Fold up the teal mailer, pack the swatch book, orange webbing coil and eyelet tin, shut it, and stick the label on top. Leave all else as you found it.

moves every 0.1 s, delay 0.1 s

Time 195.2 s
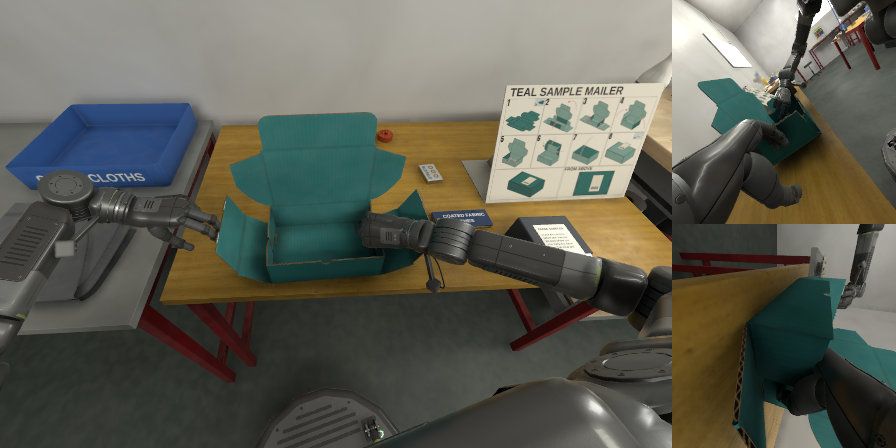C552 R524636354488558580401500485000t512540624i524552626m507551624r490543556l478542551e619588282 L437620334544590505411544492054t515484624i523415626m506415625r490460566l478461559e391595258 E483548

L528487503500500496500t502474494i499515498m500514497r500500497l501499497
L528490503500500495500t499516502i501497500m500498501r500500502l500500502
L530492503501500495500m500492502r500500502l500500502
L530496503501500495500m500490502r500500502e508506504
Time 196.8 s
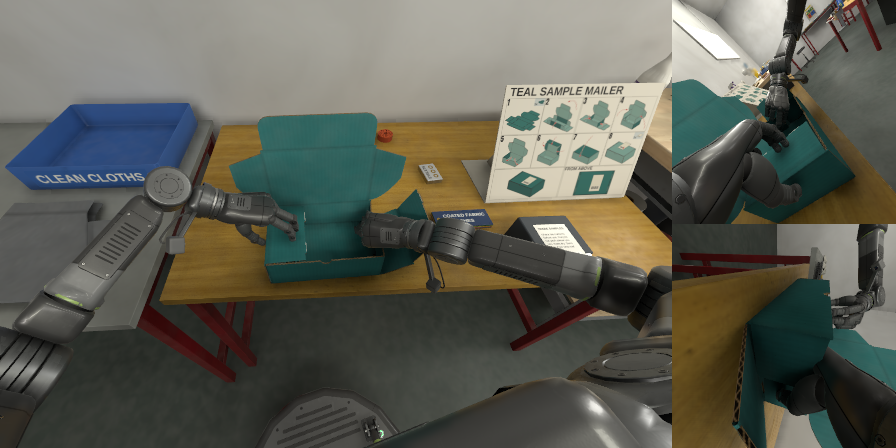C552 R524636354488558580401500485000t512540624i524552626m507551624r490543556l478542551e618588282 L472625337525596512404526493056t515489625i524418625m506418625r490460566l478461559e401597266 E483548

L503509501505498518500
L503511501507497515500i499500500
L502513500509498511500e497498499
L500510500506499506500
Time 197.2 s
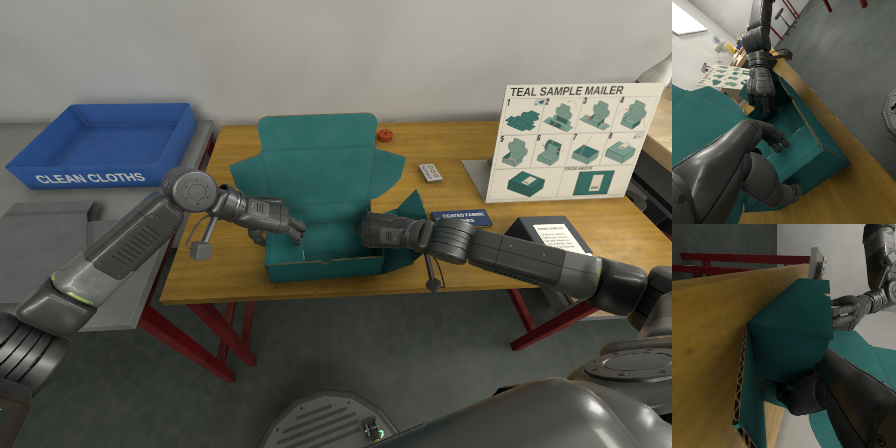C552 R524636354488558580401500485000t512540624i524552626m507551624r490543556l478542551e618588282 L472630338501598522400503491057t515489625i523417625m506418625r490460566l478461559e401595268 E483548

hold
hold
Li501501500
L499501500501500501500t500498500i501500500m500503500
L498505499505499503500t500495500m500505500
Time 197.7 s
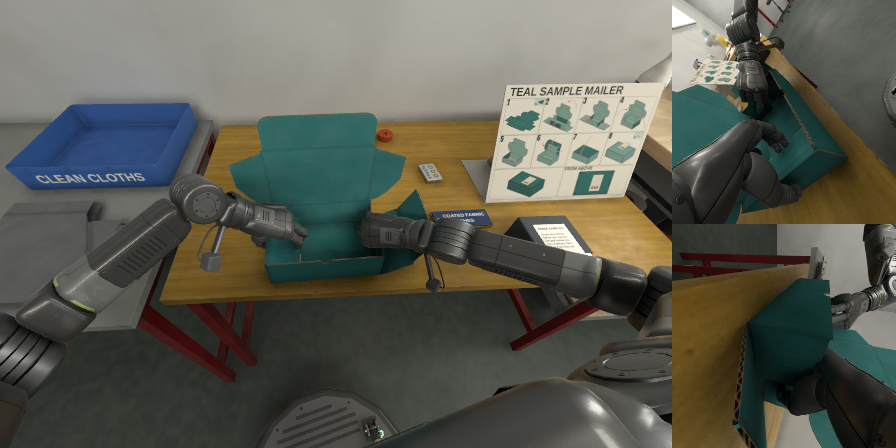C552 R524636354488558580401500485000t512540624i524552626m507551624r490543556l478542551e618588282 L472632338497597526400500490057t515489625i523417625m506418625r490460566l478461559e400595268 E483548

L497508499508498504500m500505500
L497508499506499504500t501500500m501500500
L496507500502499503500t501494499i500504500m500503499r500500499
L496505500500499503500l500500499
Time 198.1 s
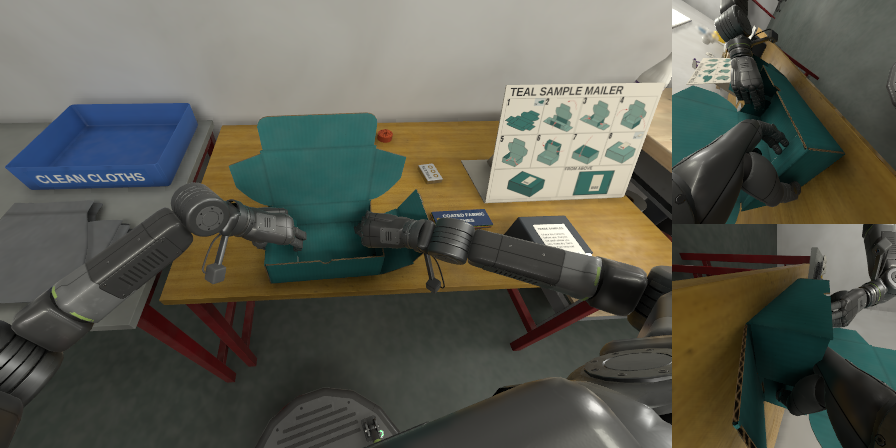C552 R524636354488558580401500485000t512540624i524552626m507551624r490543556l478542551e618588283 L471634338492594534401496489052t515486625i524417625m506421625r490460566l479461559e399596266 E483548

L496504500t500494499i499505500m500504500r500500498l500500498
L496501500500499502500t500495500i499505500m500504500
L495501500500499502500m500504500
L495500500t500496500i500505500m500505500
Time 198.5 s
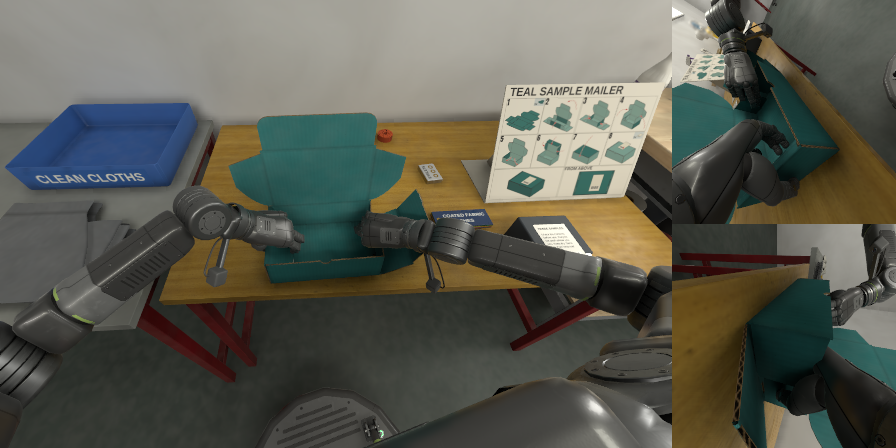C552 R524636354488558580401500485000t512540624i524552626m507551624r490543556l478542551e618588282 L470635338489594533401493487042t515479624i523421625m506424625r490460564l478461558e399596266 E483548

L495499500500500501500t500496499i500505499m500505499
L495498500i500505499m500505499r500500499
L495499499t500497500i500505500m500505499
L496499499500500499500t500498500i500504500
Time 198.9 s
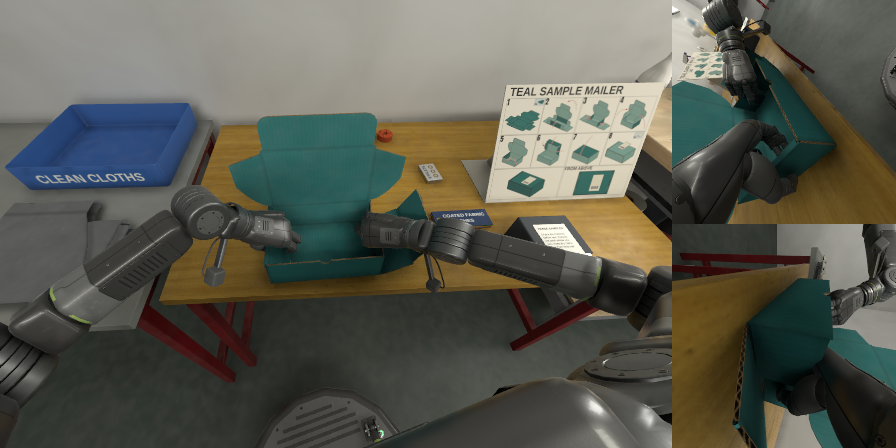C552 R524636354488558580401500485000t512540624i524552626m507551624r490543556l478542551e618588282 L468635338488593534401491487034t516475623i523425625m506427625r490460563l478461557e398596265 E483548

L496499500t500498500i500504500m500504500
Lt500498500i500504500m500504500
Lt500498500i500504500m500505500
R499499500500500500500 L499500500t500498500i500505499m500505499
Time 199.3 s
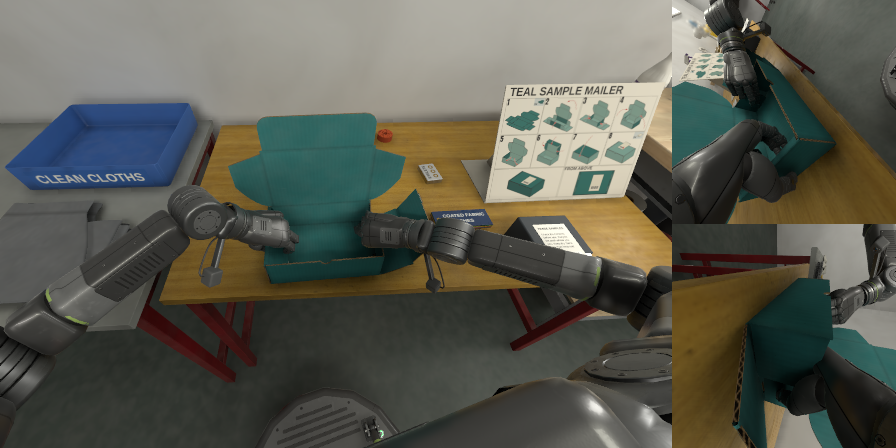C552 R524636354488558580401500485000t512540624i524552626m507551624r490543556l478542551e618588282 L468635338488593534401492488029t516472623i524427626m507429625r490460563l478461557e398596265 E483548

Lt500497500m500505499
R499501500 Lt500496500i500504500
Lt500493499m500504499l501500499
Lt500492498i499504500m499505499
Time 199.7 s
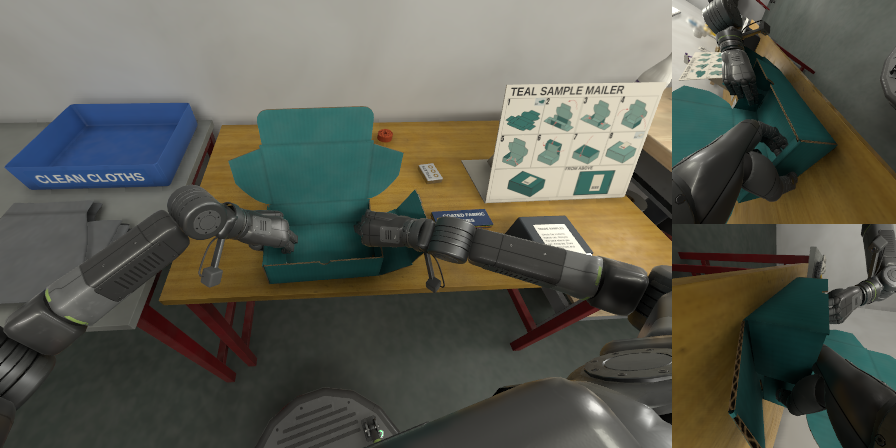C552 R524635354488558581401500485000t512540624i524552626m507551624r490543556l478542551e618588282 L468635338488593534401492487026t516472624i524430626m507432625r490460563l478461557e398595265 E483548

Lt500490498i499505499m499506499r500499499
Lt501489497i499506498m500506498l500499499
Lt501487497i500505499m500506498r500499498
L499498500500501498500t501486496i500504499l500499499
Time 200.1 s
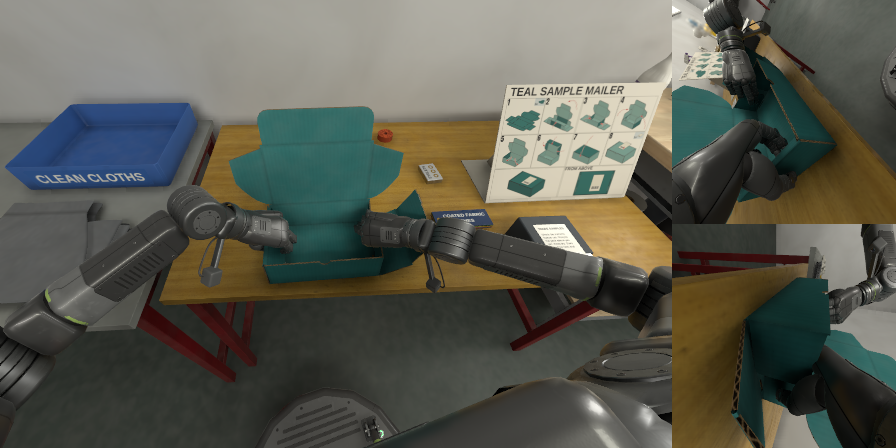C552 R524635354487558581401500485000t512540624i524552626m507551624r490543556l478542551e619588282 L468635338488593533401492487022t516471624i523433625m506435625r490459562l479460556e398596265 E483548

L497496500500502497500t501485496m500506499
L496496500500501497500t501484495i499505499m500507498
L497497499t501484495i499507499m500508497r500500499l501500499
Lt501484495i499508498m499510496
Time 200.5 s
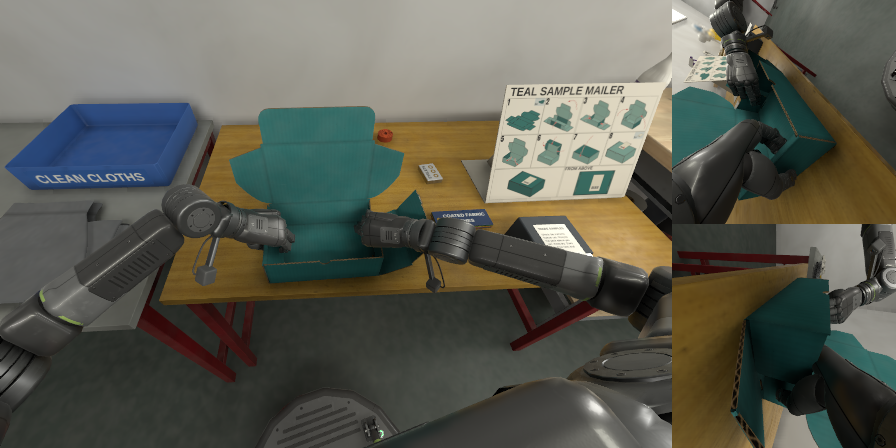C552 R524635354487558581401500485000t512540624i524552626m507551624r490543556l478542551e618588282 L467634338492594533401495489020t516469623i523433625m507434626r490459561l478459555e397596264 E483548

Lt501483495i499509498m499511496r500499498l500500498
Lt501482494i499509498m499511496
Lt501480493i499510498m499512496r500499498
L499499500t502479492i499510497l500499499
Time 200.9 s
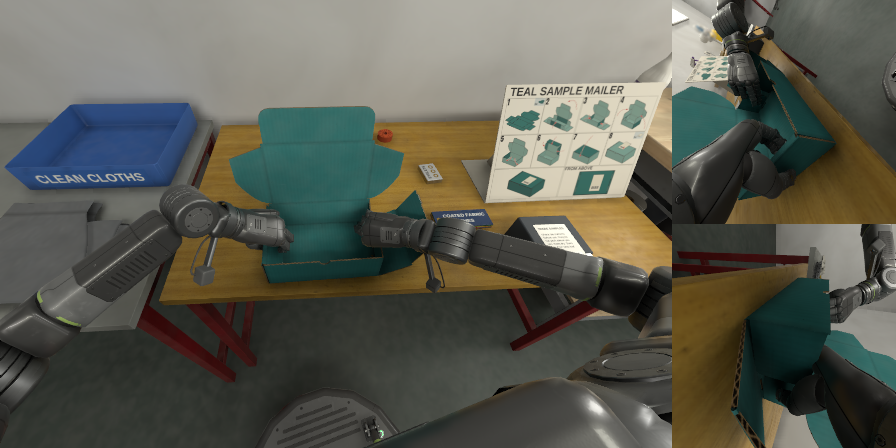C552 R524635354487558581401499485000t512540624i524552626m507551624r490543556l478542551e618588282 L467634337492594533401496489019t516468624i523434625m506435626r490458558l478459553e397595263 E483548

L498498500500501498500t502478492i499511497m500513495
L496497499501502495500t502476491r500500499
L495497499501502494500
L496497499501502494500t502475490i498512496m499514494r500499499l500500499
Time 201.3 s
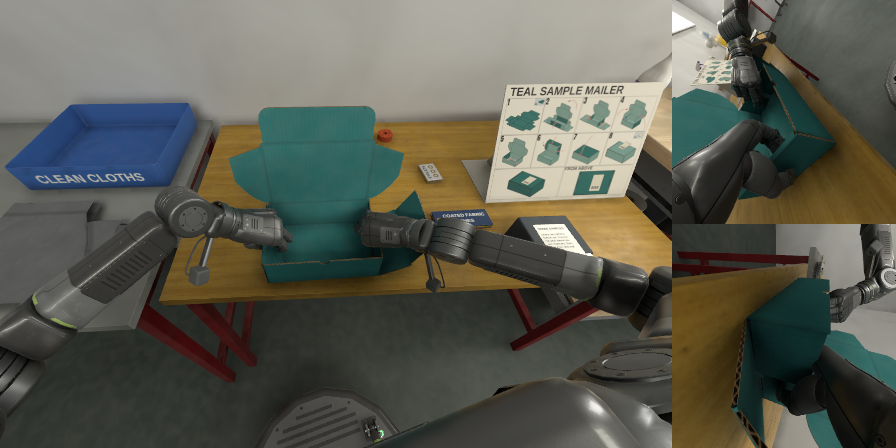C552 R524635354487558581401499485000t512540624i524552626m507551624r490543556l478542551e618588282 L466633338498594534400501491017t516467623i524434626m507435626r490458557l478458552e395596262 E483548

L497499499500501499500
L499500499499498505500
L501500500499497508500t502475490i499514496m499516493r499500499
Rt507536480i494480491 L501500500499497509500
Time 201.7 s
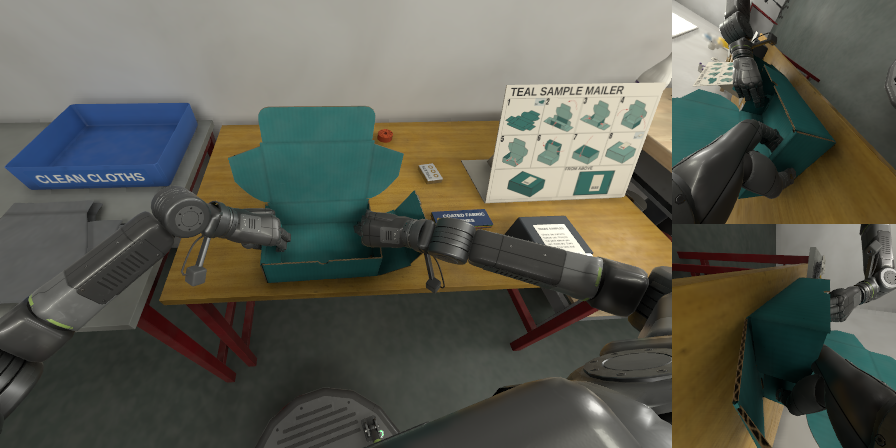C552 R524635354487558581401500485000t512540624i524552626m507551624r490543556l478542551e618588282 L466633337494594534401497490017t516467623i523434625m506435626r490457557l478458551e396595263 E483548

L500500500499497509500t502476490i499512496m499515493
L500501499499496509500l501500499
Lt502471487i498513496m499516493
L498501500500499503500t503467485i498514496m499517493
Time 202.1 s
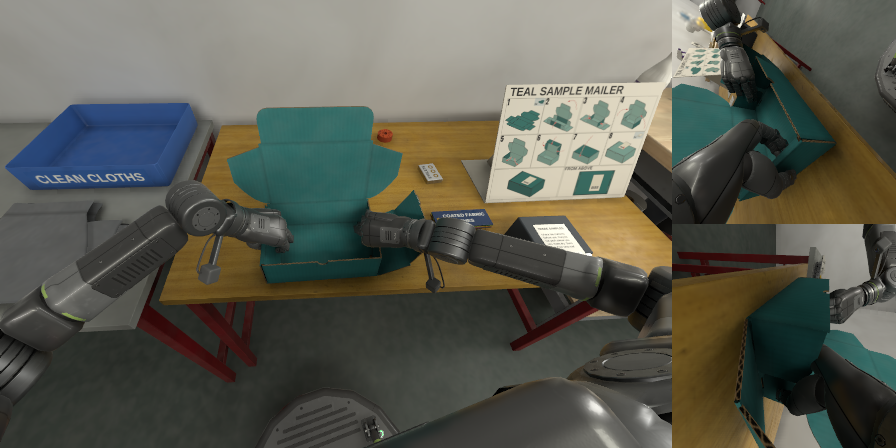C552 R524635354487558581401499485000t512540624i524552626m507551624r490543556l478542551e618588282 L466633337483593532402487486018t516469624i523436625m506436625r489457556l478459551e397594266 E483548

Lt504464482i498514495m499518492
Li498515495
Lt504464481
Lt502471487i499510497m499514495
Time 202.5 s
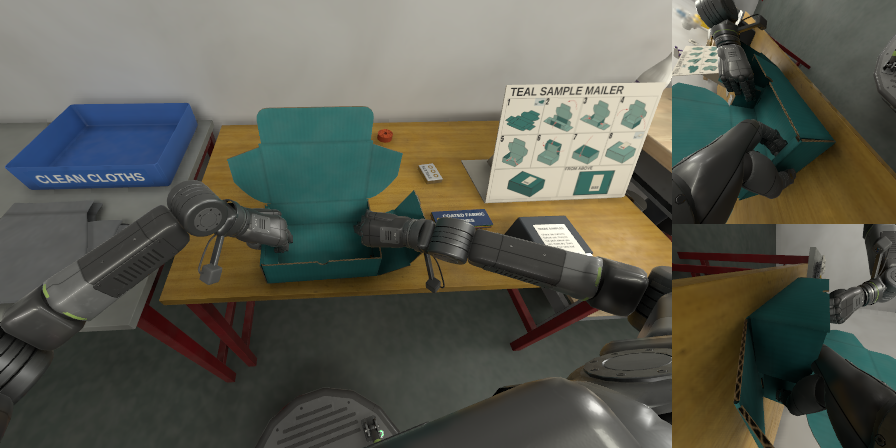C552 R524635354487558581401500485000t512539624i524552626m507551624r490543556l478542551e618588282 L465634337482593532402486486011t516465623i523440624m506440623r489457556l478459551e398594266 E483548

Lt502475489i500506498m499510496
L501498500500500498500t502474487i500505498m499509496
L500497500501502495500t503470485i499507497m500510495
L499497499501503492500t503469483i498508497m500511494
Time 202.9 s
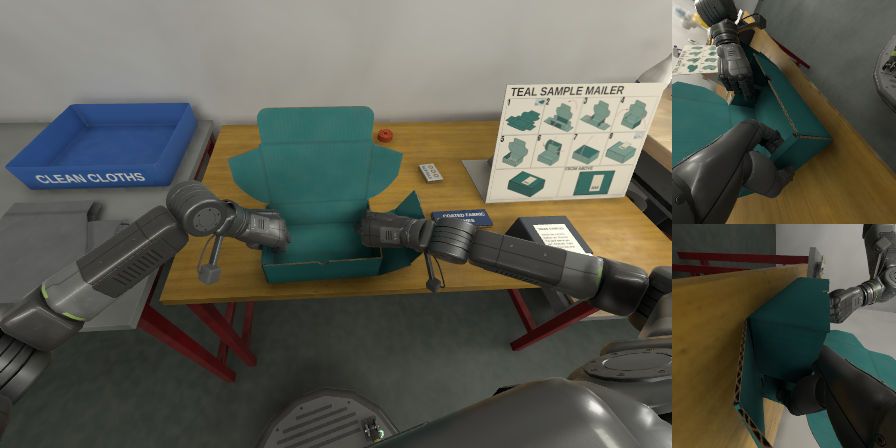C552 R524635354487558581401499485000t512539624i524552626m507551624r490543556l478542551e619588282 L465634337484593533402488487006t516463622i523442623m506442623r489456556l478458551e397594265 E483548

L499496500501503490500t504466483i498511497m499514494
L498496500501503490500
L498497500501503490500t503466482
L499497500501501493500t503466481
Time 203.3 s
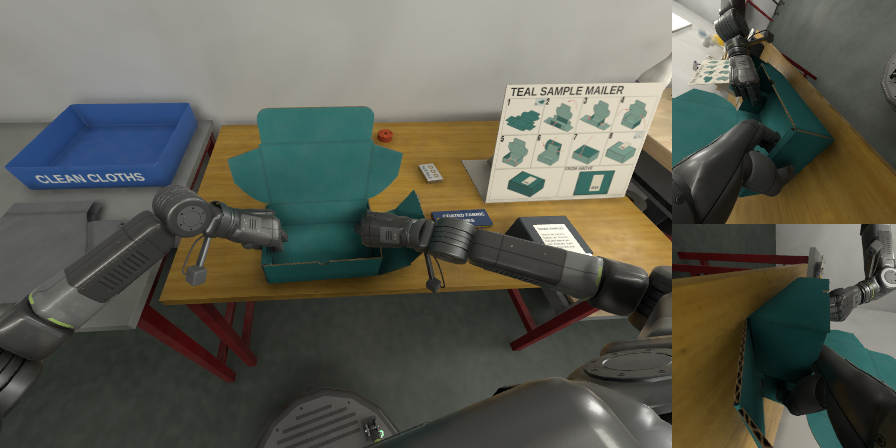C552 R524635354487558581401499485000t512539624i524552626m507551624r490543556l478542551e619588282 L465633337498594534400500492004t517463623i522444624m504444624r489456556l478458550e395596261 E483548

L500498500500499500500
L500499499499497505500i499508496
L501500499499496507500t502466481
L501501500499496508500
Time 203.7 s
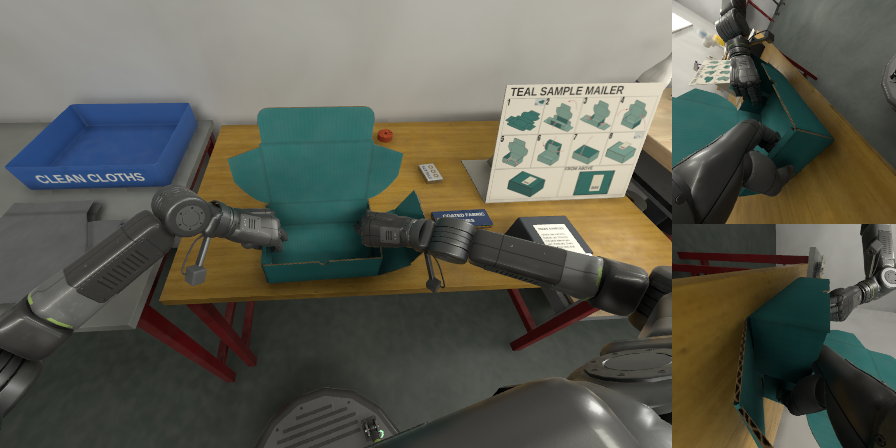C552 R524635354487558581401499485000t512539624i524552626m507551624r490543556l478542551e619588282 L465633337491594534401495489004t516462622i523443624m504444624r489456556l478459550e396595263 E483548

L501501500499496508500t502467482
L501501500499497506500
L501500500500498504500
hold
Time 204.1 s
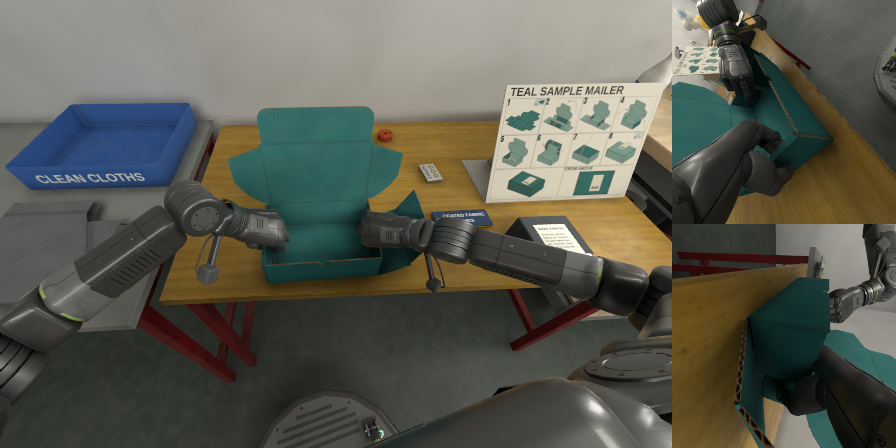C552 R524635354487558581401499485000t512539624i524552626m507551624r490543556l478542551e619588282 L465634337482593532402486486004t516462623i523443623m504443624r489457556l478459550e397594266 E483548

hold
L499501499500502494500t501472487i499507498m501511495
L497502499501504489500t500489496i500503499m501504498
L496504499501504490500t500501500i500499500m499500500
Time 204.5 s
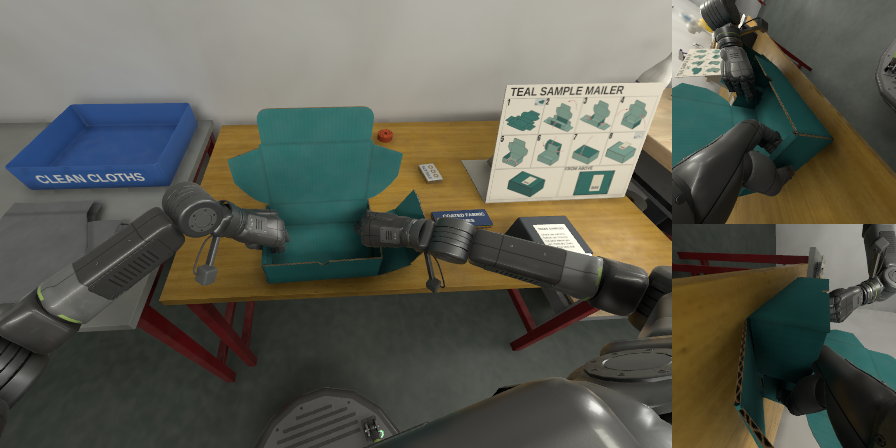C552 R524635354487558581401499485000t512539624i524551626m507551624r490543556l478542551e618588282 L465634337490594533401493488004t516463623i523443624m505443624r489457556l478459550e396595263 E483548

L497505500501502493500m499499500
L497508500500501496500t500501500i500498500m499498500
L497511500t500501499i500497500m500497500
L497511499t499504499i500494500m500494500r500501501l500500501
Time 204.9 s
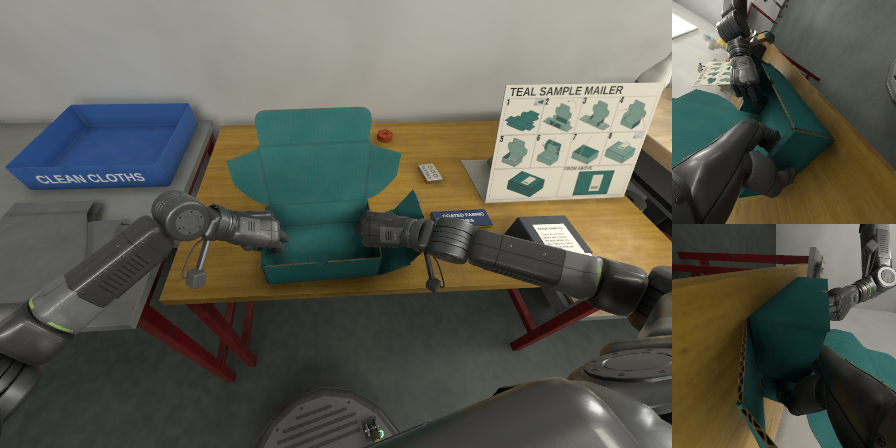C552 R524635355487558581401500485000t512540624i524551626m507551624r490543556l478542551e618588283 L465635338498593536400501491012t516467623i523440623m504440624r489456555l478459550e395597261 E483548

L496511499t499507500i500493501m501494501r500501504l501502503
Lt499508501m502494501r501502506l500501504
L496509499t499504501i501497501r501503512l501502505
L496505499t500501501i501499501r501502510l501501506
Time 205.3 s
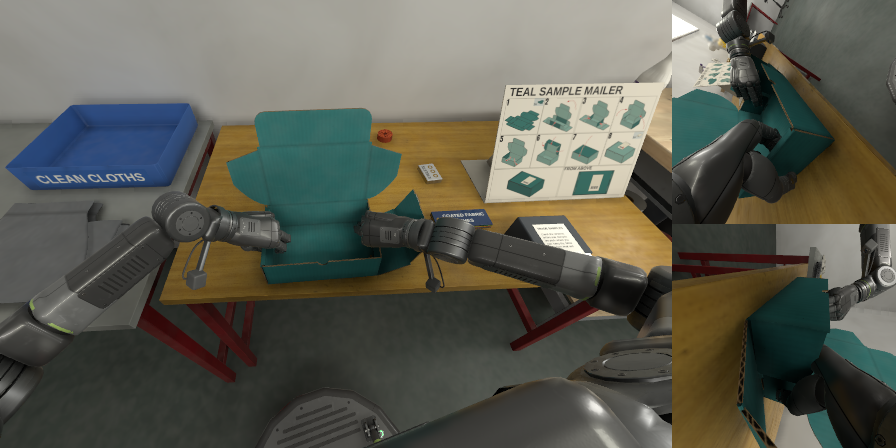C552 R524635355488558580401500485000t512540624i524551626m507551624r490543556l478542551e618588283 L465635338498593536400501491025t515474624i523434625m506434625r490459557l478460554e395597261 E483548

L497501499r500501510e498496502
L498502500i500499500r500501509
Lr499500510l500500502
Lr499499510
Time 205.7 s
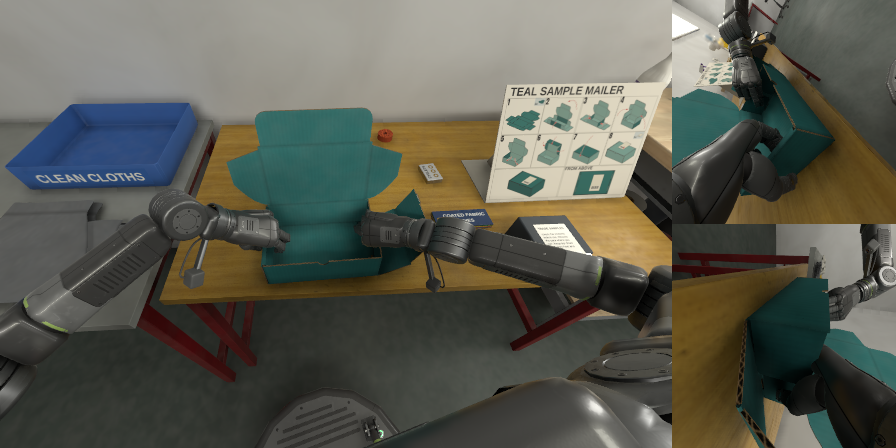C552 R524635354487558580401500485000t512540624i524552626m507551624r490543556l478542551e619588282 L465634337498594535400501491026t515474624i524433625m506433625r490461566l479461559e394595261 E483548

hold
Rt506529486i495485493m498489493
Rt502510497i498495498m499496498
Rt500499500i502500500m499500500 Lr500498506
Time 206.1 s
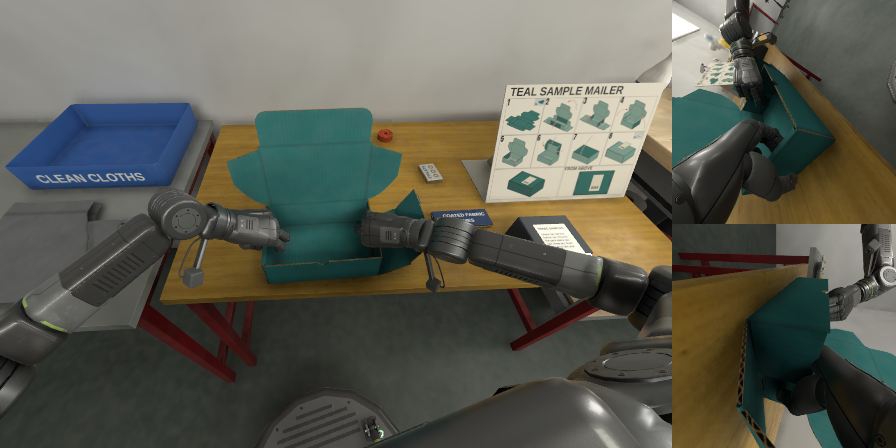C552 R524635354487558580401500485000t512538624i521552626m507552624r490543556l478542551e619588283 L465633338498593535400501491026t515474624i524433625m506433625r490461569l478461560e394595261 E483548

Rt500499500i503501500m500501500 Lr500498505
Rt500499500i501502500m500502500
Rt500499500i501503500m500503500 Lr500498504
Rt501496500i501507500m500506500r500499501l500499501 Lr500498503
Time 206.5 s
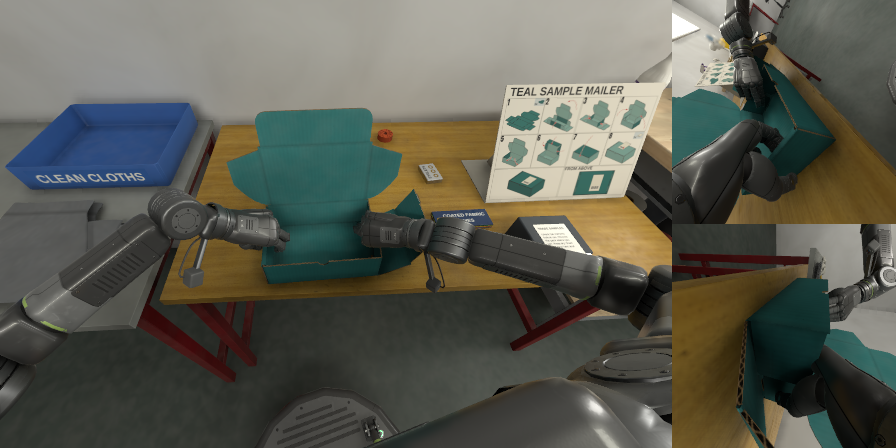C552 R524635354487559580401500485003t511536624i524554626m507554624r490543556l478542551e619588283 L465633338498593535400501491026t515474624i524433625m506433625r490461568l479461560e394595261 E483548

Rt503489500i500515501m500511501r500500503l501498504
Rt503485500i500516500m500515501r500499504l500499503 Lr500499502
Rt502484500i500516499m499518501r500497504l501498505 Lr500499502
Rt501484500i500515499m499518501r500498504l500500503
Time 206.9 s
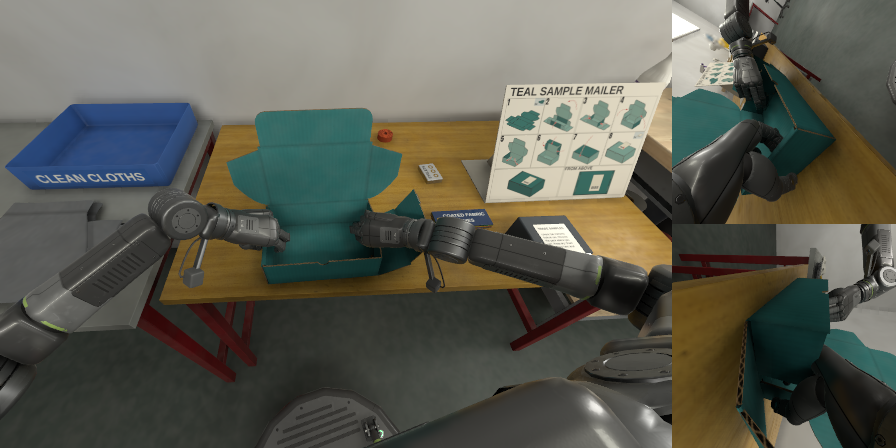C552 R524635354487559580401500485035t514521625i524571626m507570625r490541560l478540555e619588283 L465634338498594535400501491026t515474624i524433625m506433625r490460567l479461560e394595261 E483548

Rt501490500r500498504l500500503 Lr500499502
Rm500506500r500500502l500500502
Rr500500502
Rr500500502l501500501
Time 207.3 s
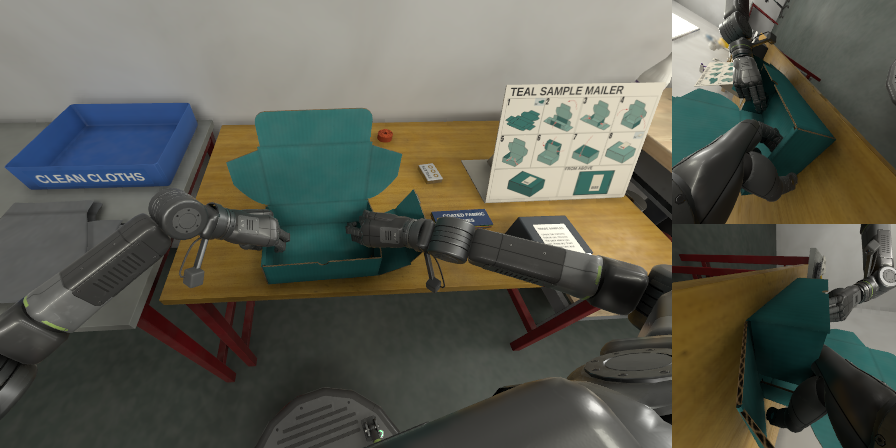C552 R524635354487559580401500485056t515511625i524582626m507582625r490540565l478540559e618588283 L465634338498594535400501491026t515474624i524433625m506433625r490459566l479461560e394595261 E483548

Rr500500502l501500501
Rr500501501 Lr500500502
Rl500499501
R501500499
R502492492
R503483485
R504477481499500500500 Lr500500503
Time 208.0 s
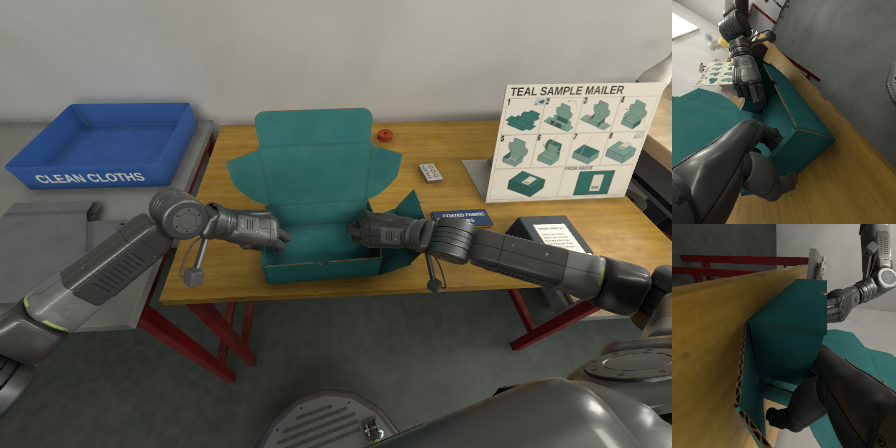C552 R525633351488559580401500485056t515511625i524582626m507582625r490540566l478539560e621586281 L465634337498594535400501491026t515474624i524433625m506433625r490460566l479461560e394595261 E483548

R505475481497500500500
R508473485492500500500
R511473490486499501500
R512474493483499501500
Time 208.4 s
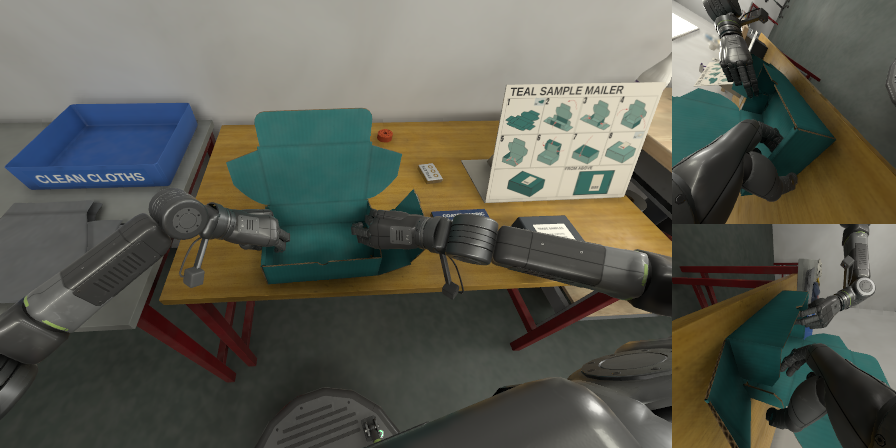C552 R528623344487565575401498484056t515511625i524582626m507582625r490540566l478539560e626572280 L465634338498594535400501491026t515474624i524433625m506433625r490460566l479461560e394595261 E483548

R512476494483499501500 Lr500500503
R512476494483499501500
R512476494483499502500
R512476494482499502500
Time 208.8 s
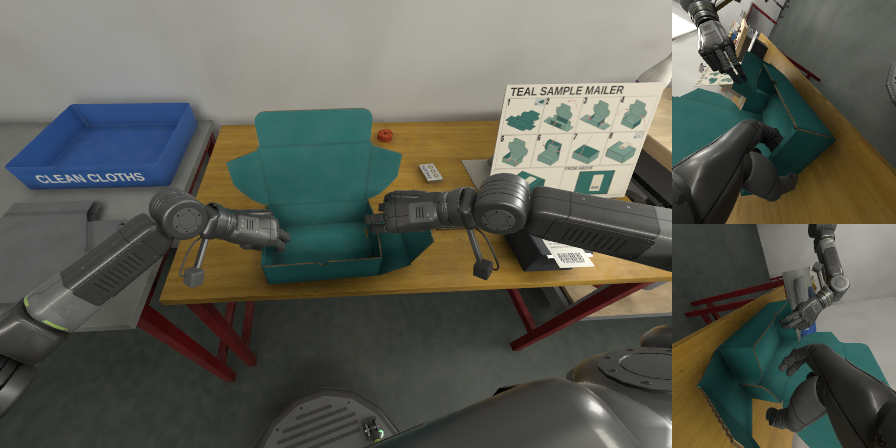C552 R534612340484583554402492484056t515511625i524582626m507582625r490540566l478539560e628560279 L465634338498594535400501491026t515474624i524433625m506433625r490460566l479461560e394595261 E483548

R513479495482499502500
R524487501482498504500
R535497508483498506500
R540502511483498507500
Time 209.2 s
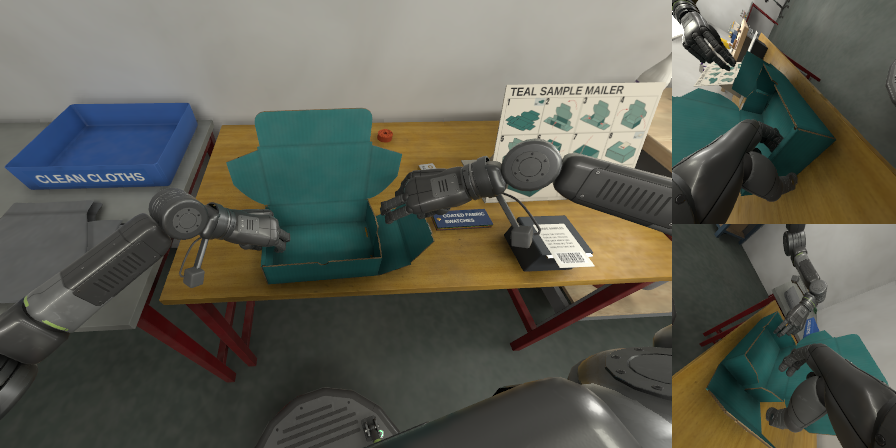C552 R544607340478593530403482485056t515511625i524582626m507582625r490540566l478539560e630556276 L465634338498594535400501491026t515474624i524433625m506433625r490460566l479461560e394595261 E483548

R541503512483498507500
R541504511482498507500 Lr500500502
R539506511483498507500
R530515509486499506500
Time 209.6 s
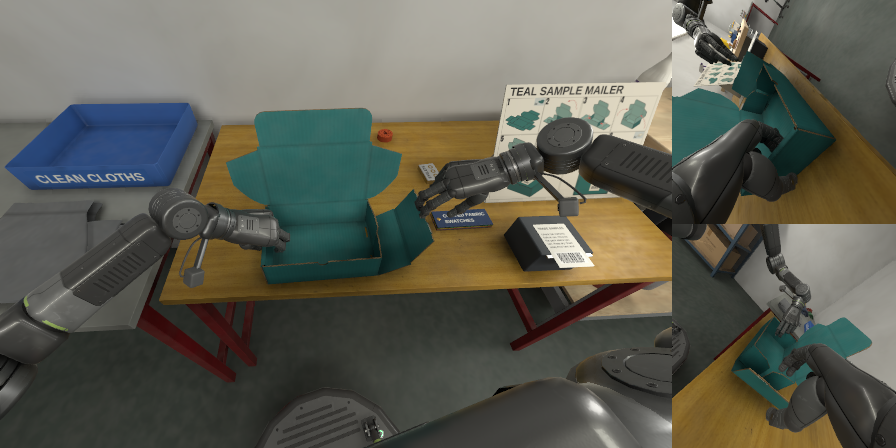C552 R560608343468594508406469488056t515511625i524582626m507582625r490540566l478539560e629559278 L465634338498594535400501491026t515474624i524433625m506433625r490460566l479461560e394595261 E483548

R520524506489499504500
R506531502
R495532500498500500500 Lr499500503
R484524498499500502500
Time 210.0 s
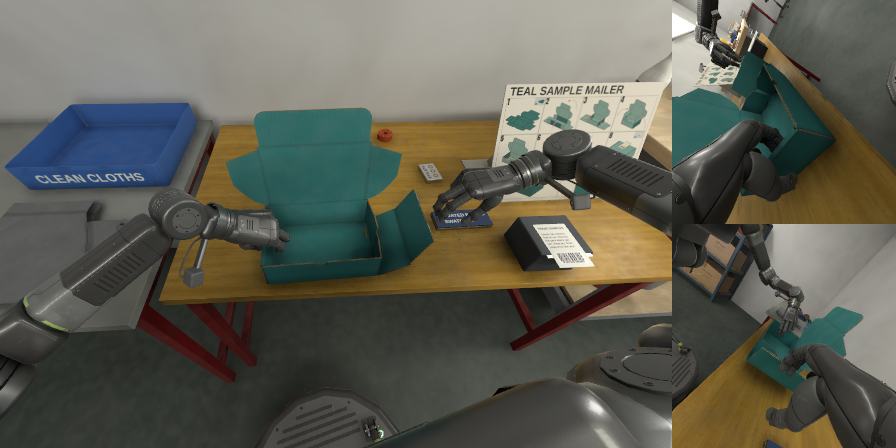C552 R567619345463593496408462491056t515511625i524582626m507582625r490540566l478539560e626567282 L464634337498594535400501491026t515474624i524433625m506433625r490460566l479461560e394595261 E483548

R476513497500500504500
R473498497500500504500
R473487497500500504500
R472484497500500504500
